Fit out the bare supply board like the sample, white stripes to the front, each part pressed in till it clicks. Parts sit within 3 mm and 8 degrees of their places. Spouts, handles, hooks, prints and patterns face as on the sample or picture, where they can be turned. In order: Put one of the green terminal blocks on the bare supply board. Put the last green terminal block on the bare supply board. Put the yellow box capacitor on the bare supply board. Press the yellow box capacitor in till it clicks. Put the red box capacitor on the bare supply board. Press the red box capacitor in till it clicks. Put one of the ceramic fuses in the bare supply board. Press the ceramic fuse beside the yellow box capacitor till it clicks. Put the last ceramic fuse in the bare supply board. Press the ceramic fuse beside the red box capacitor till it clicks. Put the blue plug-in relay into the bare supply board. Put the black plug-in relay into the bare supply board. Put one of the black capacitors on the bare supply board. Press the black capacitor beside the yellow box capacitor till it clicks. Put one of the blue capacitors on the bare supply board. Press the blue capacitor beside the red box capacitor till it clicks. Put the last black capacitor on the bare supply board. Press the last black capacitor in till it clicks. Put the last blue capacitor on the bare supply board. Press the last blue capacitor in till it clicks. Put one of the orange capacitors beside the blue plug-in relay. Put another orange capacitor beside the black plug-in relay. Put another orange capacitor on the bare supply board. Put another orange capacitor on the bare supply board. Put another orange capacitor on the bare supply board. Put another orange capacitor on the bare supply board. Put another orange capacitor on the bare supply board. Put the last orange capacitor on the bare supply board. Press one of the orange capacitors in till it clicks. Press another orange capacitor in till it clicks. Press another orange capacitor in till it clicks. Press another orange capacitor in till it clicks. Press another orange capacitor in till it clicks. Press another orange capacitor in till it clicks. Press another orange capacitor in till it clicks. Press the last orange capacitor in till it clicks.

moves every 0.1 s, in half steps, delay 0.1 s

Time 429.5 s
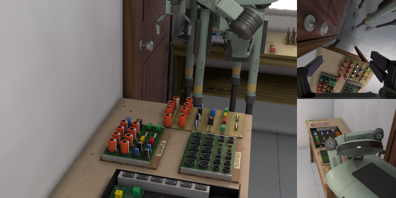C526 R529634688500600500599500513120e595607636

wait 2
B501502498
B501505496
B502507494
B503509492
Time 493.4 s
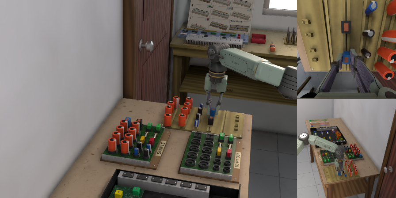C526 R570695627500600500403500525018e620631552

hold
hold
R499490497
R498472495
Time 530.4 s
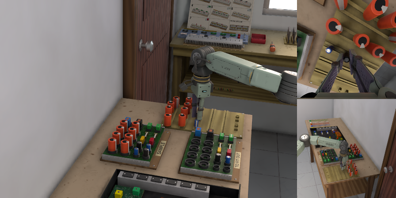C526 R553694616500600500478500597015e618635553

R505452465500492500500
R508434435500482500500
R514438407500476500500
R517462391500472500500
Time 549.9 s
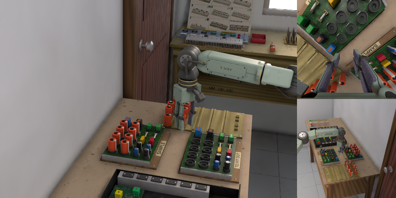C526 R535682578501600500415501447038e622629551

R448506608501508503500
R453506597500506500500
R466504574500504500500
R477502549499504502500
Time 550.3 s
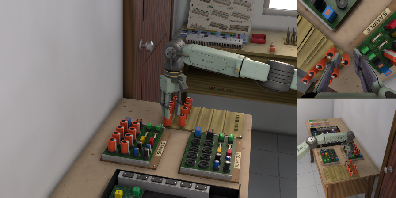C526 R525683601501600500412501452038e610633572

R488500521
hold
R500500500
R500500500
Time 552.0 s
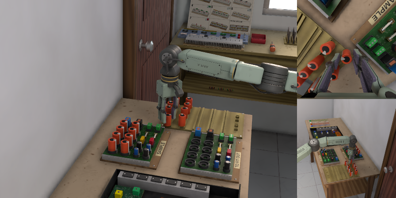C526 R523691605500600500412500453035e608637577

hold
hold
hold
hold
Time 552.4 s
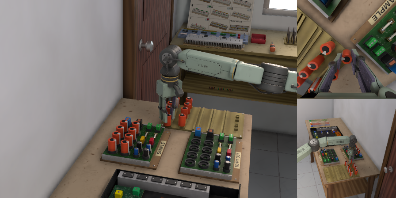C526 R523691605500600500412500453026e608637577

hold
R500496500
R501480498
R503460493500504500500
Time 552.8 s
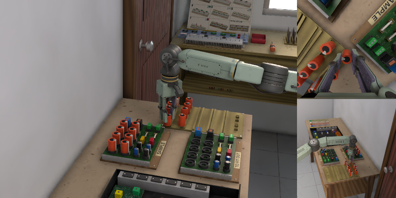C526 R523690605500600500412500453026e608637577

R518440471500512500500
R534432445500522500500
R551454418500534500500
R562480403501542498500
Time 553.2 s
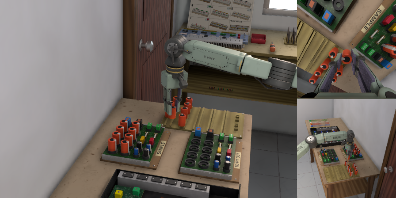C526 R528678597499600499407499464026e611631571

R566496396501544498500
R565502398501544498500e566500400
R556506411501538498500
R545512431501530498500
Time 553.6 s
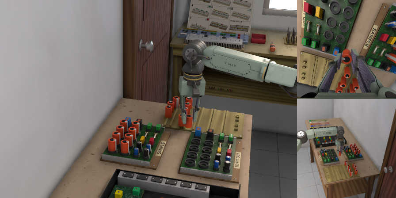C526 R542677575499600500400499495026e625627548

R527526460501518498500
R509534485501508498500
R502526496
hold
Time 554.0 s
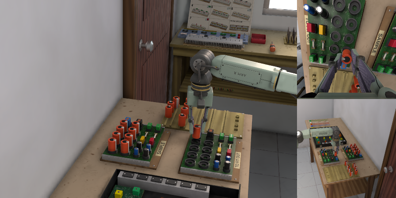C526 R546683568500600500400500507026e631630539

hold
hold
R500506500
R500512500500498500500
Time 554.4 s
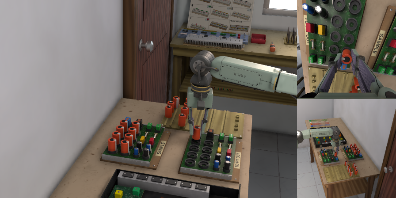C526 R546683568500600500400500507026e631630539

R500518500
R500522500
R501526498
R500526500
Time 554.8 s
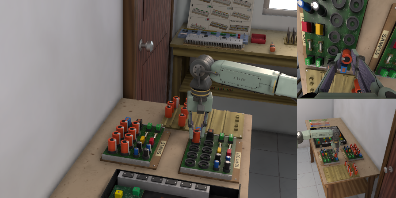C526 R547687568500600500400500506026e631632538

R500516500
R500510500
R500508500
hold
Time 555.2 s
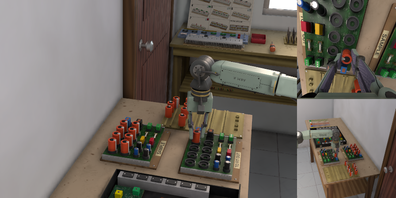C526 R547687568500600500400500506026e631632538

hold
R500508500500500500512
hold
hold
hold
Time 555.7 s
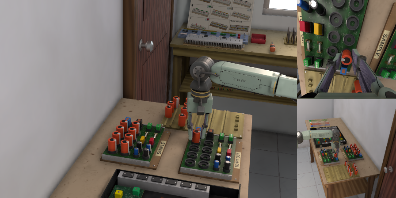C526 R546688568500600500400500506034e632632538

hold
hold
R500490500
R500472500
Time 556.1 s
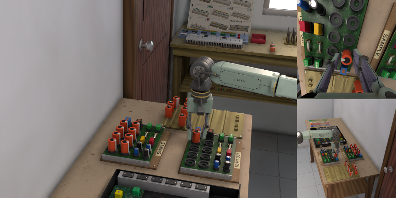C526 R547688568500600500400500506038e632632538

R500462513
R500462538
R499474568
R499488597498498499500
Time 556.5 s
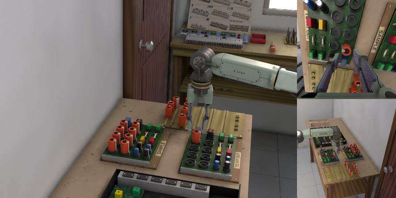C526 R547681573500600500400500506038e631629540

R500500615
R498506618
R498506623
R501506622502498501500
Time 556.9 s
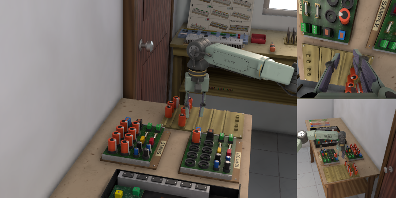C526 R546681598500600499400500505038e624627549

R501508617
R501508622
R499508616500498500500
R499506616
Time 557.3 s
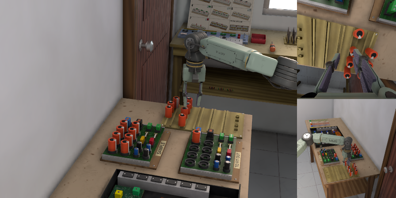C526 R547682624500600500400500504038e616627563

R499506598
R499504568
R499502535
R501500512
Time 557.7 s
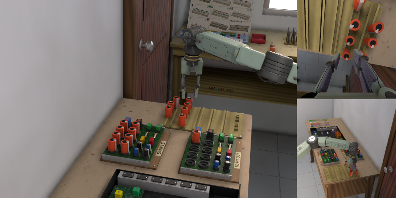C526 R546683642500600499400500504038e610628578

R501500503
R500500500
hold
R500504500
R500512500
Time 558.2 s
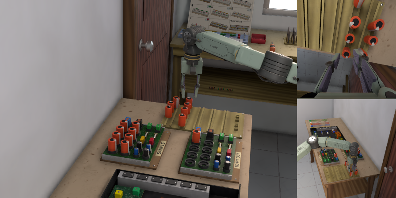C526 R546683643500600500400500504038e610628579

R500522500
R500530500
R501530498
R501524498
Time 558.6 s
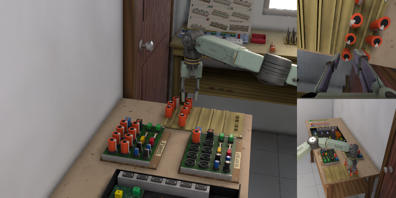C526 R547688643500600500400500504038e609630578

R500514500
R500506500
hold
hold
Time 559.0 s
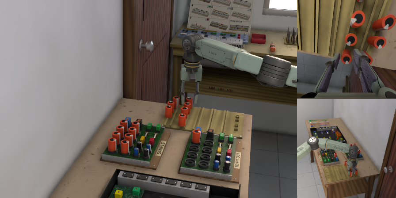C526 R547691643500600500400500504038e609631578

hold
R500500500500498500462
hold
hold
hold
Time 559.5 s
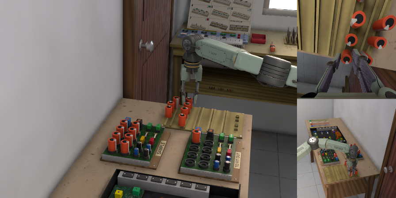C526 R547691643500600500400500503029e609631578

hold
hold
hold
hold
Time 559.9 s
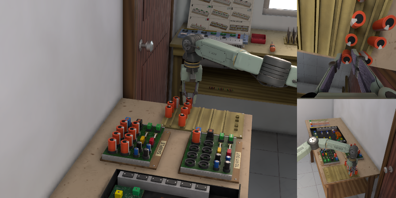C526 R547691643500600500400500503026e609631578

R500488500
R500468500
R499448497500504500500
R500434491500508500500
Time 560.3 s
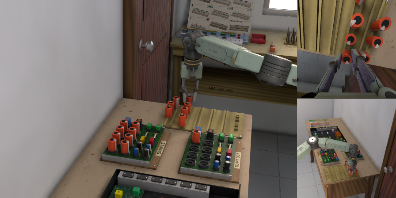C526 R547687643500600500400500503026e609630578

R504442467500522500500e511484481
R511468434500546500500
R513492405501566498500
R515500386501580498500
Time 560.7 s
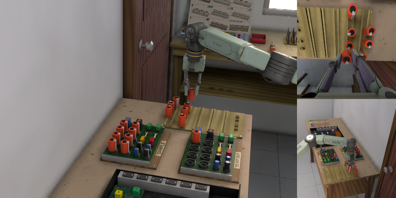C526 R548677633500600500404500528026e612627573

R517500378500586500500
R517500373498590499500
R518500376498590499500
R517500373500592500500
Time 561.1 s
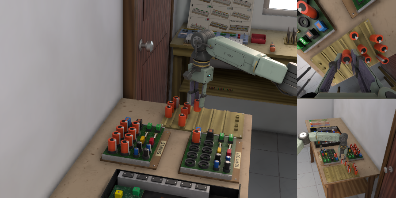C526 R552677606500600500440500580026e621629553

R518500376500590500500
R518500376498590499500
R515502386498582499500
R515508397500574500500
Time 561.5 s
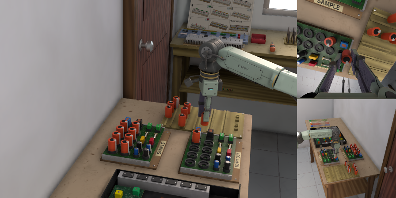C526 R555677579500600500503500600026e632633537

R510518421500558500500
R505532456498532499500
R500532485497514501500
R501516498
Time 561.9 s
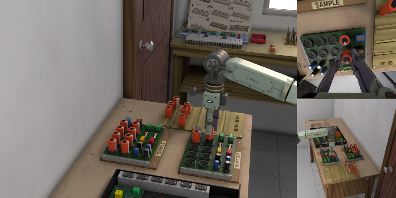C526 R557682565500600500536500593026e638638530

R502502501500500500500
R500498500
hold
R500504500
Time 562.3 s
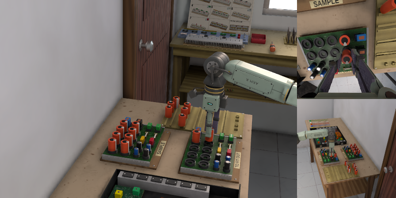C526 R557683565500600500537500593026e639638529

R499510502
R499516502500498500500
R500520500
R500524500
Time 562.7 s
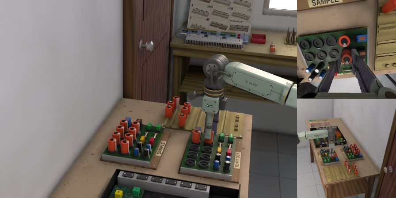C526 R557686565500600500537500593026e639639529

R500526500
R500520500
R500512500
R500508500
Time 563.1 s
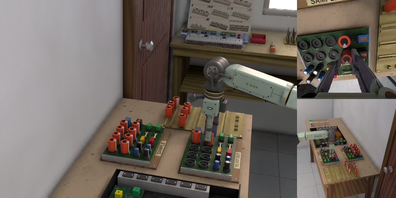C526 R557687565499600500536501593026e639641529

hold
hold
R500508500500500500512
hold
hold
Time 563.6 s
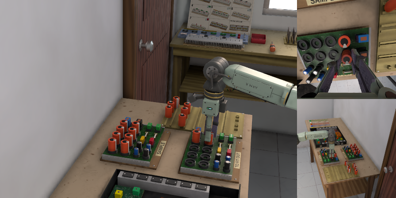C526 R557688565500600500536500593029e639640529

hold
hold
hold
R500490500
R500472500
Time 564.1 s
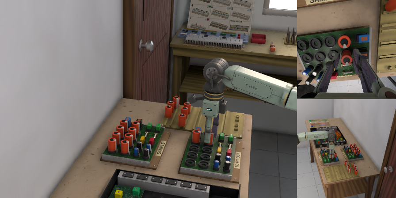C526 R557688565500600500536500593038e639641529

R498460504
R496462509
R490474531500496500500
R481490564500492500500
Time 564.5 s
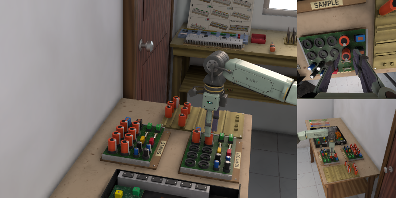C526 R557681566500600500536500593038e638637530

R473498591500488500500
R466502608500486500500e440502558
R464502616500486500500
R463504617500486500500
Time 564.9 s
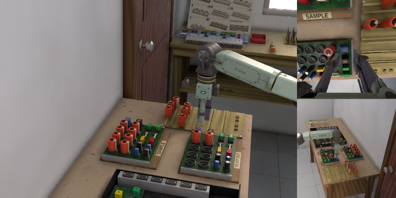C526 R551680584500600500529500596038e628636540

R464506620500486500500
R465506618500486500500
R464508620502486501500
R463508617501484503500
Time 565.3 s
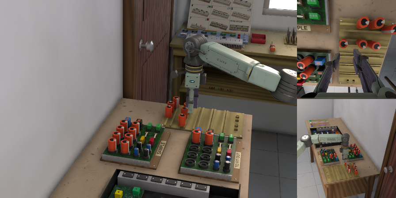C526 R544681610501600500518500598038e615636558

R465510614499486502500
R467508610499486502500
R472506593499488502500
R480504563502492501500
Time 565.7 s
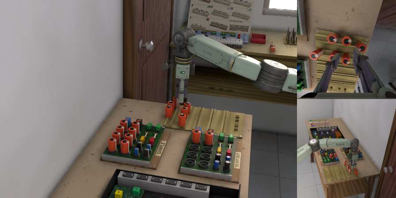C526 R536683635500600499507501600038e607637582

R487502534502496501500
hold
R499500502
hold
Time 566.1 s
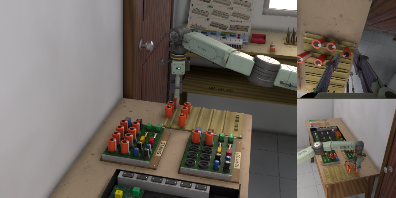C526 R533683645500600500503500600038e605637593

hold
R500506500
R502516501
R500526500
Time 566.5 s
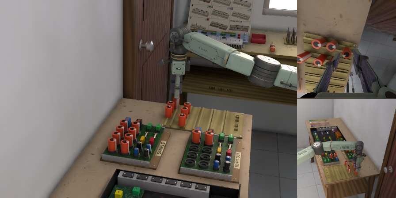C526 R533684645500600500503500600038e605638592

R500532500
R500530500
R500522500
hold
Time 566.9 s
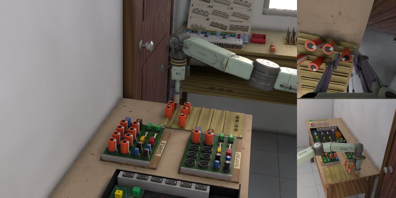C526 R533690645500600500503500600038e605640590

hold
R500500500
hold
R500500500500500500462
hold
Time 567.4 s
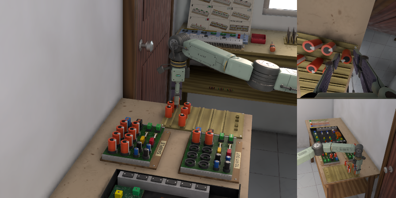C526 R533691645500600500503500600038e604641590

hold
hold
hold
hold
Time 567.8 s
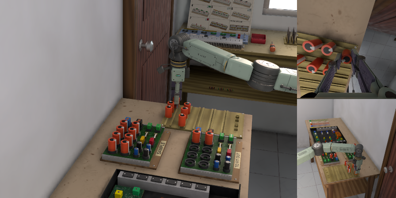C526 R533691645500600500503500600026e604641590

hold
hold
R500496500
R501478498
